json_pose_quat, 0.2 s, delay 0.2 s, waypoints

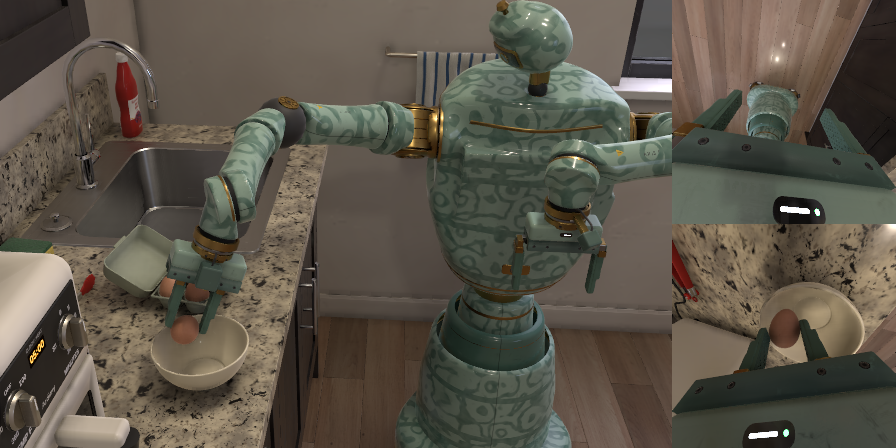R 615 -588 95, 25 -33 -91, -26 88 -39, 43. L 475 -6 104, 0 0 -100, 0 -100 0, 110. Camera 1485 -290 781, -86 -7 -50, -8 100 0
{"right": {"position": [0.615, -0.588, 0.095], "rotation": [0.100, -0.153, 0.965, -0.188], "gripper": 0.043}, "left": {"position": [0.475, -0.006, 0.104], "rotation": [0.000, -1.000, 0.000, 0.001], "gripper": 0.110}}

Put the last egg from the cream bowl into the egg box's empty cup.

{"right": {"position": [0.576, -0.601, 0.135], "rotation": [-0.043, -0.196, 0.961, -0.188], "gripper": 0.038}, "left": {"rotation": [0.000, -1.000, 0.000, 0.000]}}
